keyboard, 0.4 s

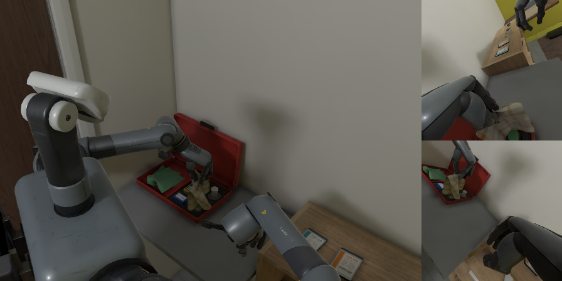R 96 861 730, 0 100 0, 45 0 90, 20, tips 17 28 123, 25 65 124, 6 65 124, -14 65 121. L -36 878 1036, 4 100 1, -99 4 14, 2, tips 15 -31 124, 24 -49 124, 6 -49 126, -13 -47 121. Base. Camera 1855, 0 57 82, 100 0 0

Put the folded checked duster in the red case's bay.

R> a2 r1 L> a34 r4 w98 q22 l4 x2
